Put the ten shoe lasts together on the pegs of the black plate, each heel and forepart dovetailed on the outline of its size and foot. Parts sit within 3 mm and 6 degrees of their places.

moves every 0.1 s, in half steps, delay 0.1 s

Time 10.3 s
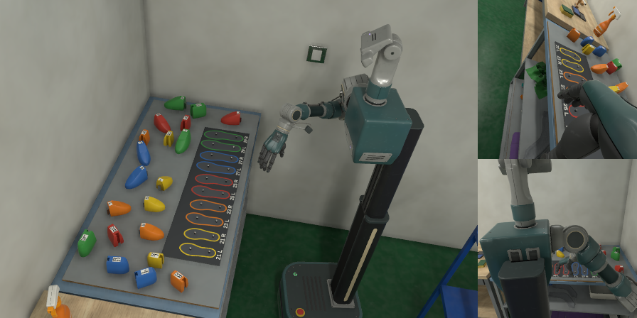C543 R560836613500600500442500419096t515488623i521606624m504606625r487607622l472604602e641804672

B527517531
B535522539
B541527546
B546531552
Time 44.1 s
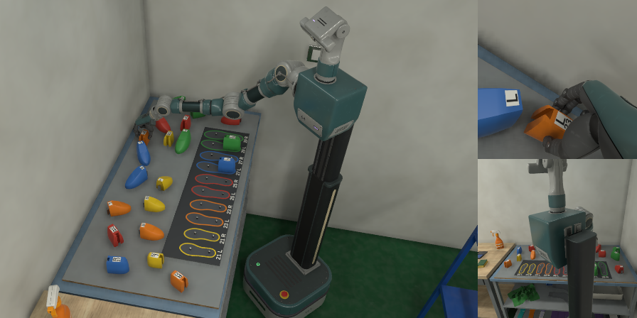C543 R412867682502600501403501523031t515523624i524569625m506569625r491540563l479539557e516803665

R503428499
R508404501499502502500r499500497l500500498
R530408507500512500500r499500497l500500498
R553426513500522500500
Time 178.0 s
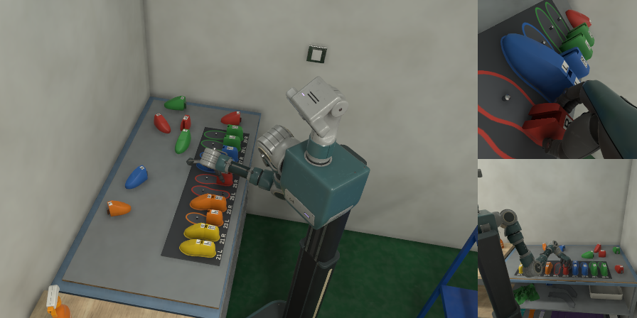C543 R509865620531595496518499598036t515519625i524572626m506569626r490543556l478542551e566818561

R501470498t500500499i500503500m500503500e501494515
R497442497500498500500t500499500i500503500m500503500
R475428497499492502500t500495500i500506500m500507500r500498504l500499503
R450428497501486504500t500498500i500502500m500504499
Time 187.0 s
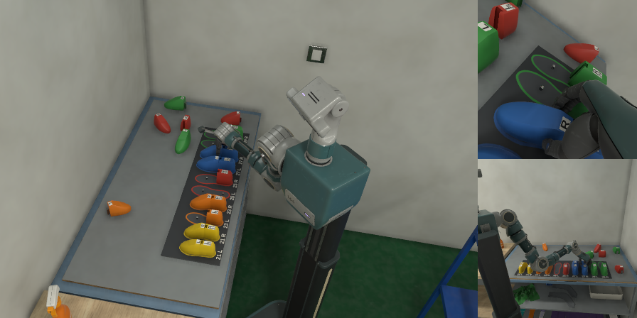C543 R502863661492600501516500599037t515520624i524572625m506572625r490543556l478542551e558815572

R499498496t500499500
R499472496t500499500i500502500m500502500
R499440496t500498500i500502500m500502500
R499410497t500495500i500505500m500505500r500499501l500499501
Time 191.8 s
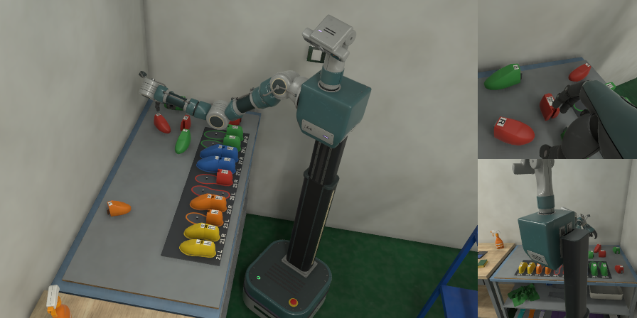C543 R436830696485595527584498555058t515510624i524583625m506583625r490540566l479539559e500797642

B459471520
B464475517
B470479515
B475482512
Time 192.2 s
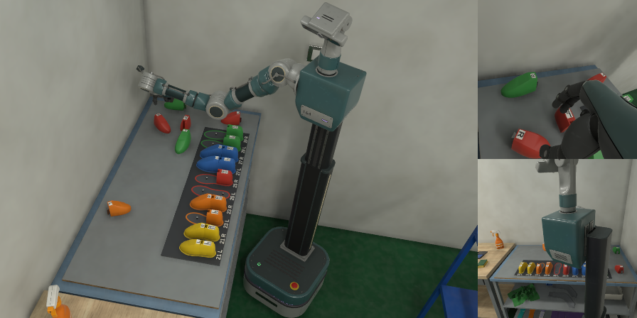C543 R432830708484595526580498560058t515510624i524583625m506583625r490540566l479539559e499797658

B481487509
B488491506
B494496503
hold
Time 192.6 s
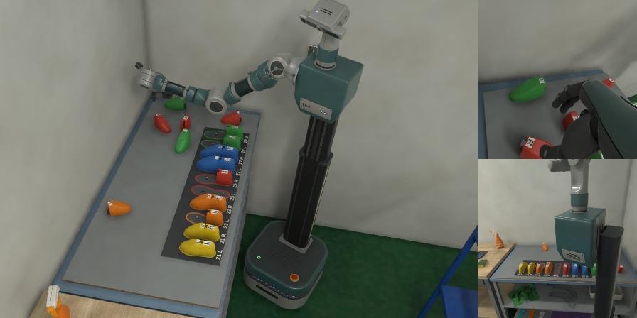C543 R429830714483595525578498562058t515510624i524583625m506583625r490540566l479539559e498797665

hold
hold
hold
hold
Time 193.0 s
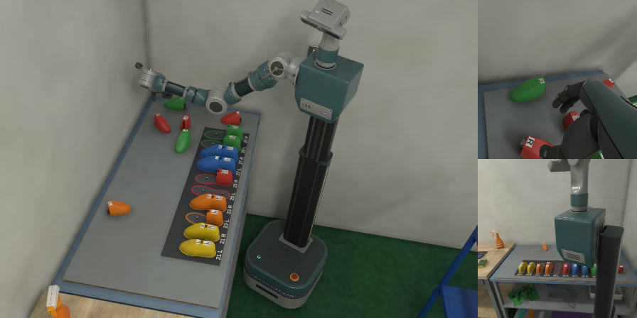C543 R429830713483595525578498562058t515510624i524583625m506583625r490540566l479539559e498797665

hold
hold
hold
R504500499
R504510501e495506502
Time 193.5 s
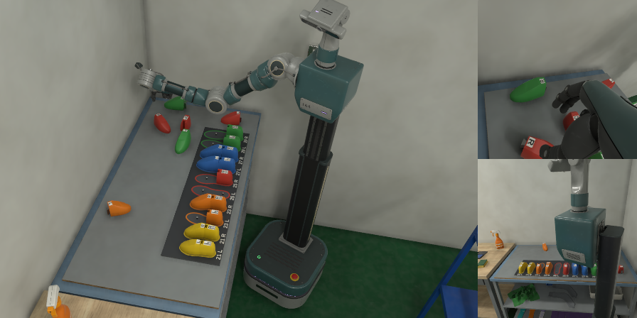C543 R429830713483595525578498562058t515510624i524583625m506583625r490540566l479539559e498797666

R504526501e495522502
R504540501e496534501
R504550499e496538501
R504548499e496538501
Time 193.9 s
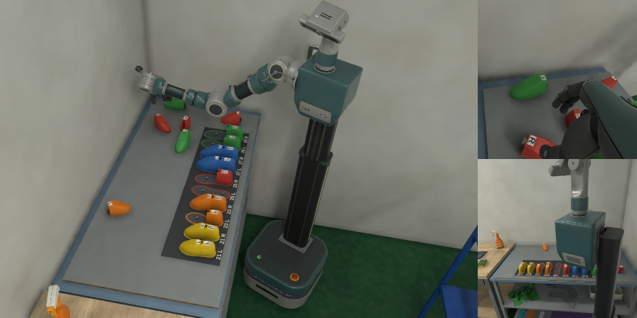C543 R429836713483595525578498562058t515510624i524583625m506583625r490540566l479539559e498802666

R504542501e496536501
R502536501e494534500
R503538499e495534502
R504534499e495534502
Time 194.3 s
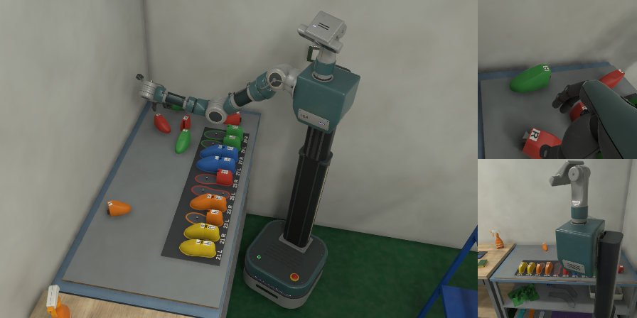C543 R429846713483595525578498562058t515510624i524583625m506583625r490540566l479539559e498811665

R504520501e495528502
hold
hold
hold
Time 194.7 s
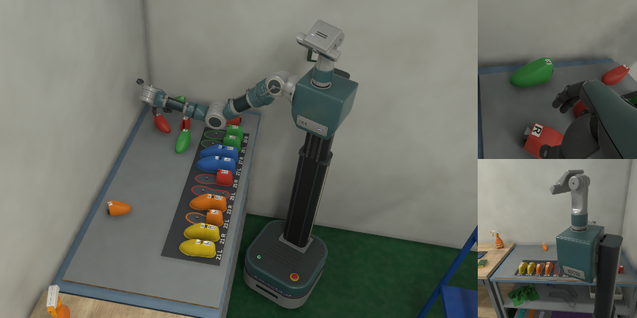C543 R429851713483595525578498562058t515510624i524583625m506583625r490540566l479539559e498818666

hold
hold
R494524498
R486546497497498501500
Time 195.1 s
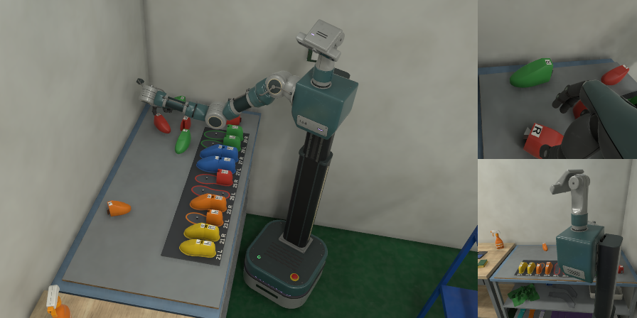C543 R429851713483595525578498562058t515510624i524583625m506583625r490540566l479539559e498817666

R487554502
R493548508t500503500i500497500m500497500
R497536509t500509500i500492500m500492500
R499524508t500512500i500488500m500488500
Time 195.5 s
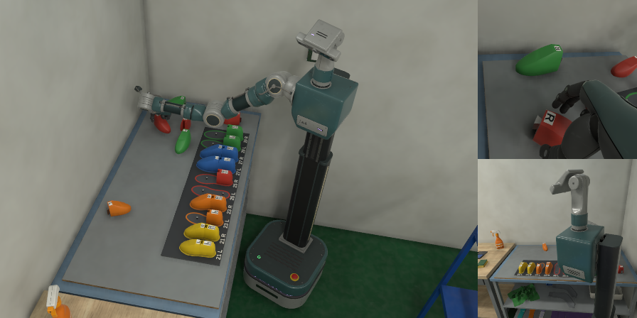C543 R426863714483595524578498563055t515512624i524581626m506582625r490540566l479539559e496815665

Rt500511500i500488500m500488500
Rt500510500i500489500m500501500
Rt500498500i500494500
R504500499t501506499i499497499m500495499
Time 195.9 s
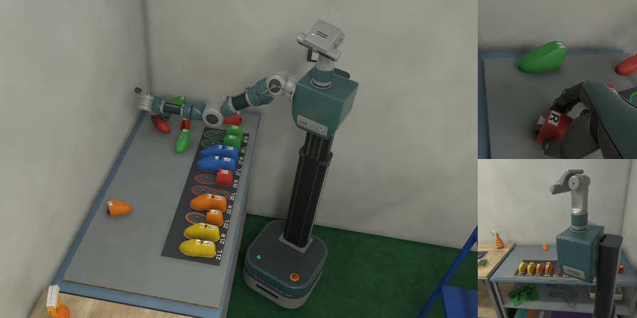C543 R425865715482595524578498563038t515519625i524569626m506575626r490540566l479539559e495814665

Rt502519495i498490497m500487497r500501498l500500498
R504490499t503533490i498485495m499481495r500500497l501500497e495484502
R504476499t504537488i498483495m499482494e495468502
R504458501t503537487i498482494m499481493r500500497l501501497e495454502
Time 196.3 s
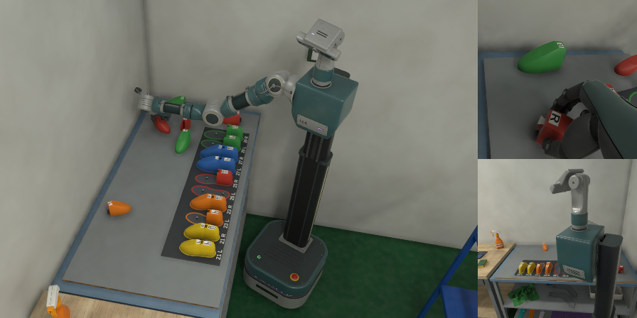C543 R425864715482595524577498563035t515520624i524568625m506573625r490540563l479539557e495813665

R506444500r500500497e495452502
R506442500l500500498e495452502
R504450499r500500497l500500498e493450502
R504458501e493450502
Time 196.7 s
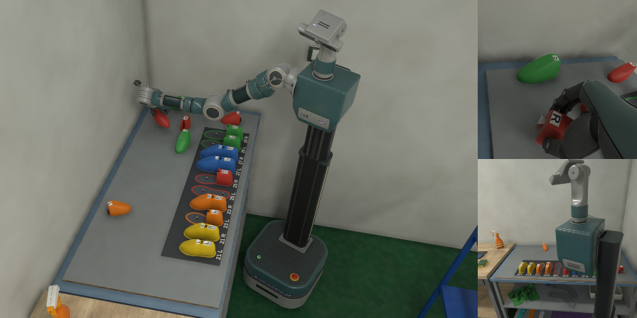C543 R425853715482595524578499563035t515521624i524568625m506573626r491540560l479540555e495805665

R504460501r500501497l500501498e493450502
R504460499e493450502
R504468499e493450502
R504482499r499501499l500501499e493464502
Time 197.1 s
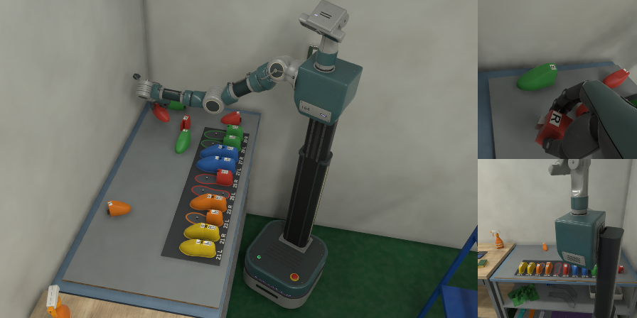C543 R425845715482595524578499563035t515521624i524568625m506573626r491541557l479541552e495796665

Re493480502
hold
Rr500501499l500500499
hold
R506494500500498500500
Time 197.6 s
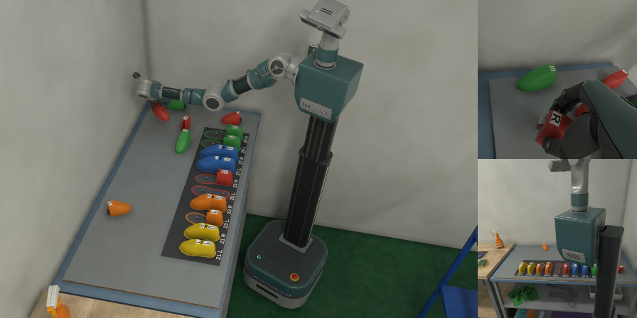C543 R425844715482595524577499563035t515521624i524568625m506573626r490542557l478542551e495793665

R511486493500490500500
R516478485500482500500
R523478477500472500500
R529484472500466500500
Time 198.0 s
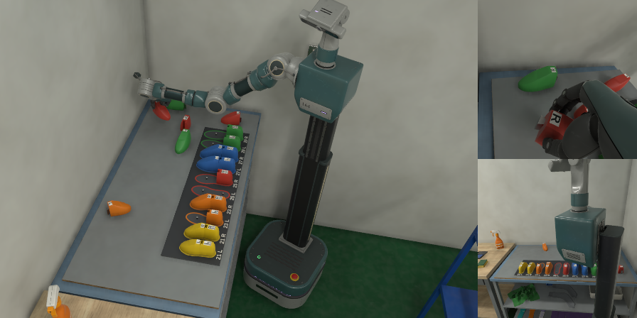C543 R426842713481595523573499569035t515521624i524568625m506573626r490542556l478542551e499797665

R530490470500464500500
R526492469500462500500
R525494471500462500500
R525496471500464500500
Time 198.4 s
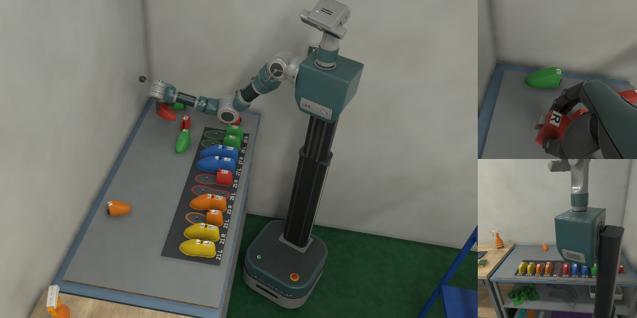C543 R431840706475595517552499585035t515521624i524568625m506573626r490542556l478542551e512809665

R526496469500464500500
R526496469499462497500
R526498469498462499500
R526498469500464500500e549516522
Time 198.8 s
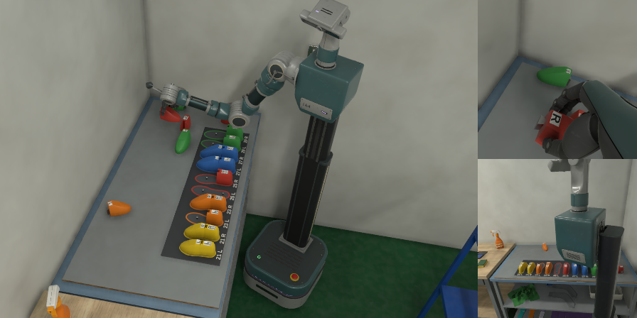C543 R436839699473596509526499597035t515521624i524568625m506573626r490542556l478542551e524816667

R528498470500464500500
R525498471500464500500
R526498469500462500500
R526498469500462500500
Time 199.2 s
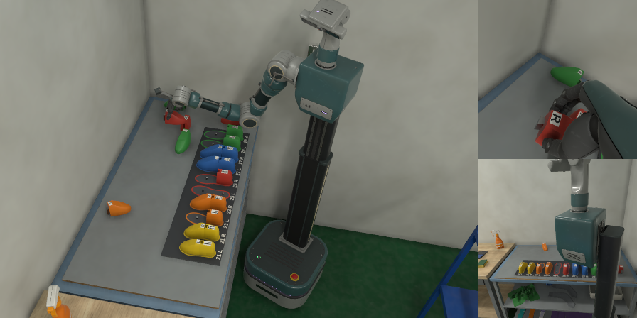C543 R441840692472596501498499600035t515521624i524568625m506573626r490542556l478542551e536819671

R526498469500464500500
R526498469500464500500
R526498469501462498500
R526496469501462498500e537494533
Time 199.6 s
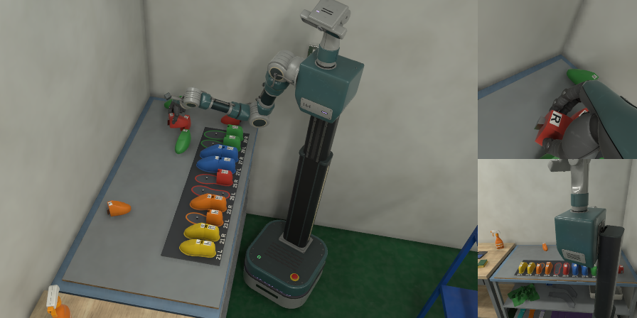C543 R446840685473596493470499596035t515521624i524568625m506573626r490542556l478542551e546820675

R527498467498464499500e534492534
R526498469498464499500
R526498469500464500500
R524498468500464500500e528482544
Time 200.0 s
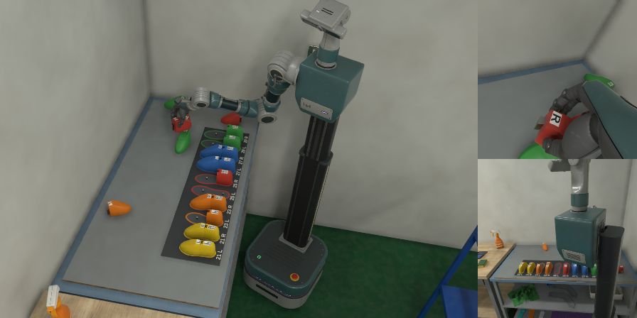C543 R452840678478596485445500583035t515521624i524568625m506573626r490542556l478542551e555819682

R525498467500462500500e524476551
R526498469500462500500e522478544
R526498469500464500500e521480535
R527498467500464500500
